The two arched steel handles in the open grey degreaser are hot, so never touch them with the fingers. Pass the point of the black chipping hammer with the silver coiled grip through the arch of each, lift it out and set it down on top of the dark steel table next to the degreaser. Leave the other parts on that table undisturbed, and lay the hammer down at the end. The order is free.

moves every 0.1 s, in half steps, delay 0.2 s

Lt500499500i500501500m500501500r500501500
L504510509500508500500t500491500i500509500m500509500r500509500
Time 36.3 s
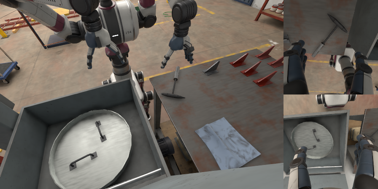C549 R453584375500600500595500530126t500425645i523574647m500574647r477574647e377515396 L537604392500600500405500470126t500576645i523426647m500426647r477426647e507502452

L510524522500520500500t500488500i500512500m500512500r500512500
L516536536500530500500t500489500i500511500m500511500r500511500
L520546543500536500500t500491500i500511500m500511500r500511500
L519552545500538500500t500493500i500511500m500511500r500511500
L519556545500538500500t500494500i500511500m500511500r500511500
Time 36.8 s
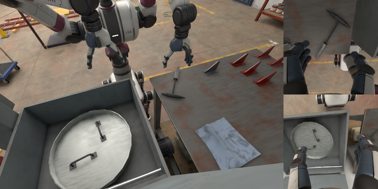C549 R453584375500600500595500530126t500425645i523574647m500574647r477574647e377515396 L540611399500600500401500489105t500563645i523440647m500440647r477440647e513502454

L519558545500538500500t500494500i500511500m500511500r500511500
L519562545500536500500t500493499i500511500m500511500r500511500
L516556538501532498500t500492499i500511500m500511500r500511500
L513544529501524498500t500491500i500511500m500511500r500511500
L507528519500516500500t500490500i500512500m500512500r500512500
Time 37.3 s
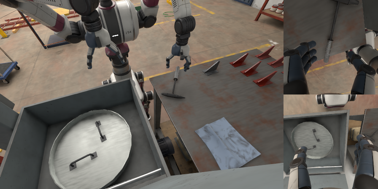C549 R453584375500600500595500530126t500425645i523574647m500574647r477574647e377515396 L545625410499600500402499520081t500554645i523456647m500456647r477456647e524504454

L504512509t500490500i500505500m500505500r500505500
Lt500490500i500505500m500505500r500505500
Lt500491500i500504500m500504500r500504500
Lt500489500
Lt500496499i500503499m500503499r500503499
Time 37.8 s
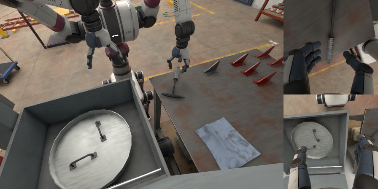C549 R453584375500600500595500530126t500425645i523574647m500574647r477574647e377515396 L546630413500600500405500530055t500540645i523468647m500468647r477468647e529505453

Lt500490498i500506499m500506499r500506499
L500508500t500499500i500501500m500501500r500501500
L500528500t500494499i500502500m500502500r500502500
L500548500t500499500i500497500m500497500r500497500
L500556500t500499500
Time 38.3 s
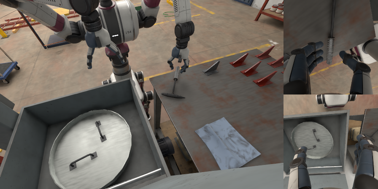C549 R453584375500600500595500530126t500425645i523574647m500574647r477574647e377515396 L546632413500600500404500530042t500532645i523472646m500472646r477472646e529507451

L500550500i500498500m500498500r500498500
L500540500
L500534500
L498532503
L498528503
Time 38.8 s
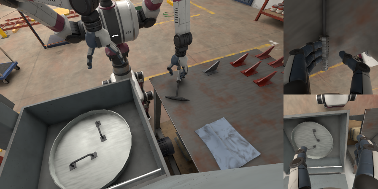C549 R453584375500600500595500530126t500425645i523574647m500574647r477574647e377515396 L546643413500600500404500530044t500531644i523469646m500470646r477470646e533512443

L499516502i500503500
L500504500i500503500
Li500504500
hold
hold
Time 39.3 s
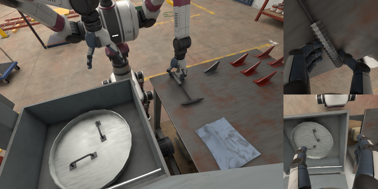C549 R453584375500600500595500530126t500425645i523574647m500574647r477574647e377515396 L546648413500600500404500529044t500532645i523468647m500470646r477470646e534516440

L499502497500492500500i500504500
L498500496500482500500i500505500
L499498494500470500500
L498498492502462501500
L499496490500458500500i500501500
L499496490500456500500i500498500
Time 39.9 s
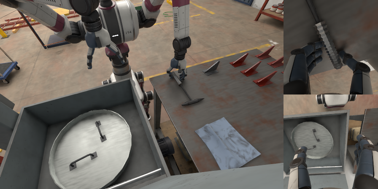C549 R453584375500600500595500530126t500425645i523574647m500574647r477574647e377515396 L546647412500600500400500510044t500532645i523473647m500470646r477470646e532516438

L499496490500460500500
L499496490500466500500
L503498476500476500500
L510500457500486500500i500499500e500510486
L512504454500494500500e504518482
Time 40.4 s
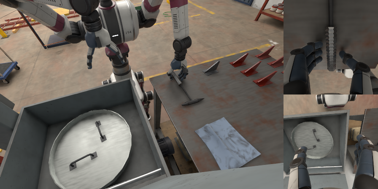C549 R453584375500600500595500530126t500425645i523574647m500574647r477574647e377515396 L546647409500600500402500478044t500532645i523471647m500470646r477470646e528516436

L510510461
L505510477
hold
hold
hold
